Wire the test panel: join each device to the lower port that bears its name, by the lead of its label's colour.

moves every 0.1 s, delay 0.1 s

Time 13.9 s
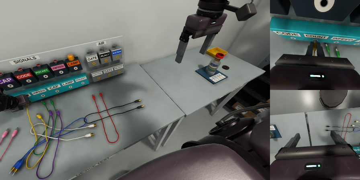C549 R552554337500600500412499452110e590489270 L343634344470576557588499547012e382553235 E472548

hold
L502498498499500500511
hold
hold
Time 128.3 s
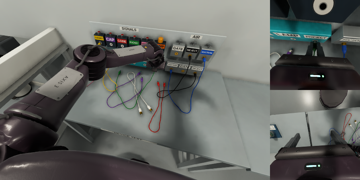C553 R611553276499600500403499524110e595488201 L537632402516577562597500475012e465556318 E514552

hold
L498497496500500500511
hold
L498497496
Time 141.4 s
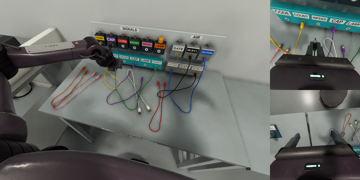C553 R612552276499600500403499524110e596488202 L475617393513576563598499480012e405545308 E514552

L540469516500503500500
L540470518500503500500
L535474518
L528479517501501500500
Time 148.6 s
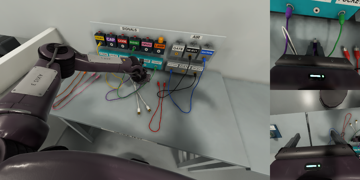C553 R612553276499600500403499524110e595488202 L514643386515576563597500477012e439556321 E514552

L497475493
L496461489
L496452485e490476499
L495449484
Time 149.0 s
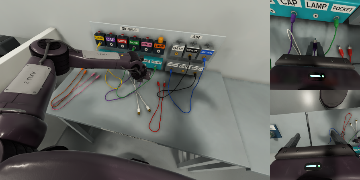C553 R612553276499600500403499524110e595488201 L514631382515576563597500477012e434548320 E514552

L494449485
L490449489
L482451494
L470462504
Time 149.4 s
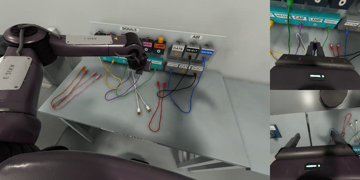C553 R612553276499600500403499524110e595488202 L511611377515576563597500477012e429540319 E514552

L459473514
L453483520e466496485
L452490523500501500500e469499485
L453492524e472501485
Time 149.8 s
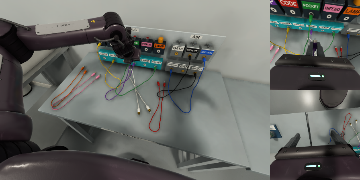C553 R612552276499600500403499523110e595488202 L493598384515576563597500476012e412536311 E514552

L453492524
L452491524
L453493525
L458499529
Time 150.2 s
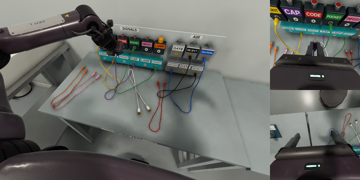C553 R612552276499600500403499523110e595488202 L472594395516576562597500476012e402538304 E514552

L465507533
L477513534
L490515532
L499511526
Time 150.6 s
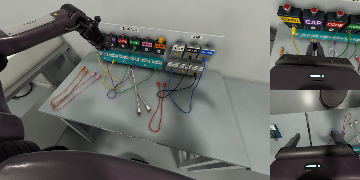C553 R612552276499600500403499523110e596488202 L458599410516577562597500476012e405540307 E514552

L503505518
L502501508
hold
hold
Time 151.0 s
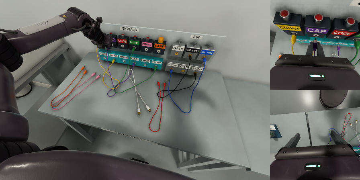C553 R612552276499600500403499524110e595488201 L458601417515577562597500476012e408541309 E514552

L500499499500501500500
hold
L501499499
hold
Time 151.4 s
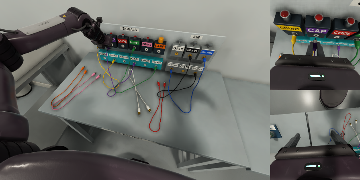C553 R612552276499600500403499524110e595488202 L459601417516577562597500475012e409541310 E514552

hold
L500498498
L500498498
hold
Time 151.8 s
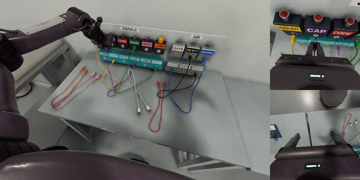C553 R612552276499600500403499524110e595488202 L459601417516577562597500475012e409541310 E514552

hold
L501500501
L502500504500499500500
L502500506
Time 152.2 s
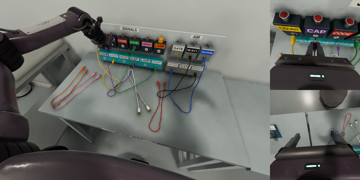C553 R612552276499600500403499524110e595488202 L459601418516577562597500476012e410541310 E514552

L502499507
L503498508
L503499509
L504499513
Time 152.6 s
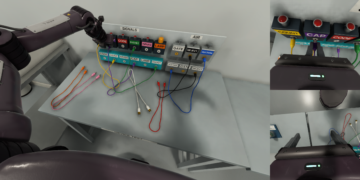C553 R612552276499600500403499524110e595488202 L460601422515577562597500476012e414541313 E514552

L505499517
L504499515
L503499513
L501499505
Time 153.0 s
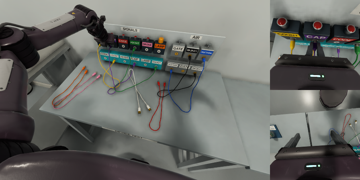C552 R612552277499600501403499524110e596488205 L461601425515578560597500476012e418542317 E514552

L499499497
L499499495e489497494
hold
hold
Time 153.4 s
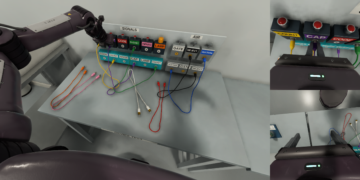C553 R612552276499600500403499524110e595488202 L460601421515577562597500476012e413540312 E514552

hold
L501499496500500499511
hold
L500498496500501500500
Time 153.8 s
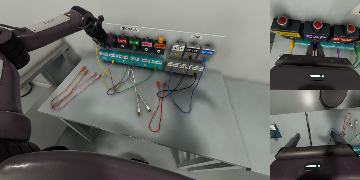C553 R612552276499600500403499524110e595488201 L460601421516576563597499477013e413540311 E514552

hold
L499497497
L498491491
L494484483
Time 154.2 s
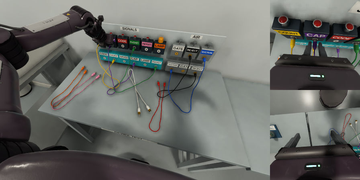C553 R612552276499600500403499524110e595488202 L460599419516576563597500476023e411540311 E514552

L485483471500502500500
L478489460500505500500
L471502458500507500500
L468515460500508500500
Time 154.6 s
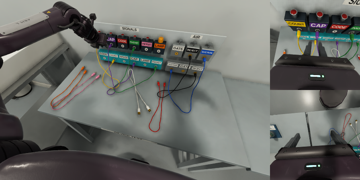C553 R612552276499600500403499524110e595488202 L451596404520576562595500470023e395540299 E514552

L468522462499509500500
L468523462499509500500
L468522462500508500500
L469521461500508500500
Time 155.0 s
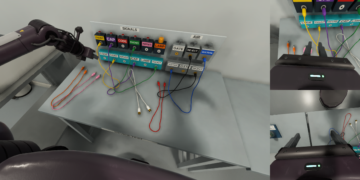C553 R612552276499600500403499524110e596488202 L437606388527576558591500458023e382547281 E514552

L470520462500509500500
L472520465500508500500
L478516473500506500500
L485511481499505500500
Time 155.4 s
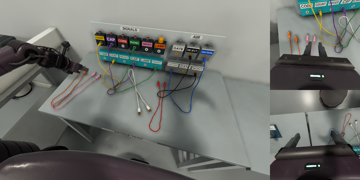C553 R612552277499600500403499524110e596488203 L425614374534576555585500447023e376551265 E514552

L492504490
hold
hold
L501499499
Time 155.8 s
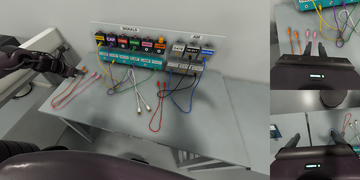C553 R612552277499600500403499524110e596488202 L423616371535577554584500445023e375552263 E514552

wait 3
L500500499
hold
hold
L501499499
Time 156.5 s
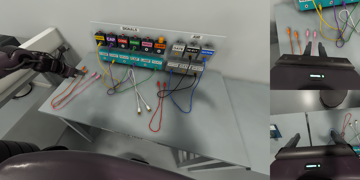C553 R612552277499600500403499524110e596488202 L423616371535577554584500446023e375552263 E514552

hold
L503504502
L507512509
L511522516
L516530523501500500500
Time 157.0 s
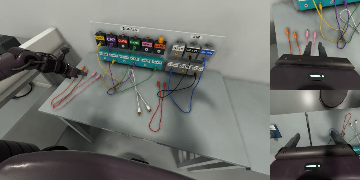C553 R612552277499600500403499524110e596488203 L425620374535577554584499446023e376551266 E514552

L518534526
Re501500502 L517535525e518499539
L515530521
L511521516
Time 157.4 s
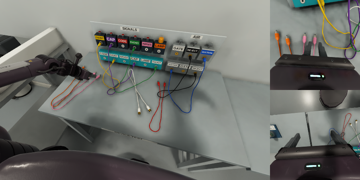C553 R612552277499600500403499524110e596488202 L432636385535577554584500445023e382551281 E514552

L509517510
L507512508
L505507505
L502503502
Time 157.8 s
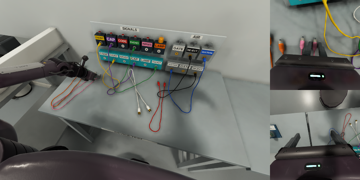C553 R612552276499600500403499524110e596488202 L435643391535576554584500445023e387553290 E514552

hold
L500499499500500500477
hold
hold
hold
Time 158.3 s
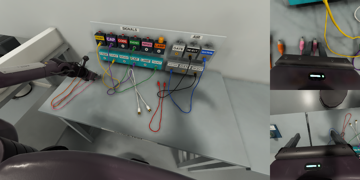C553 R612552276499600500403499524110e596488202 L435643391535576554584500446016e388553291 E514552

hold
hold
L500497498
L499487496
L496475493500499500500
